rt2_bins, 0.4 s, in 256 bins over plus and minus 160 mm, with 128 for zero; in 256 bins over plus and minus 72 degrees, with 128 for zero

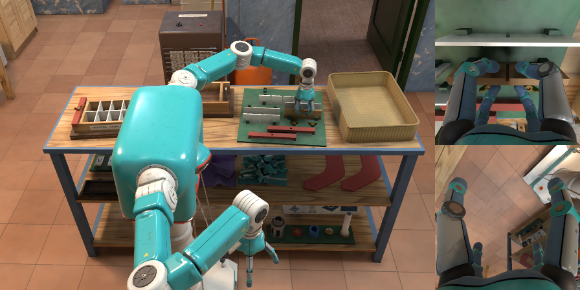R 298 -402 212, 0 0 -100, 0 100 0, 126, tips 0 -73 123, 72 0 123, 0 72 123, -72 0 123. L 542 496 56, -1 0 -100, 75 66 0, 35, tips 0 24 123, 24 0 123, 0 -24 123, -24 0 123. Base. Camera 286 -1109 1240, -6 75 -65, 100 5 -4

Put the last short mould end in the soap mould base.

0 128 128 128 128 128 128 0 128 128 128 128 128 128 128 128 128 128 128 128 128 128 128 128 128 128 207 128 124 128 125 128 128 128 134 128 132 128 128 128 128 128
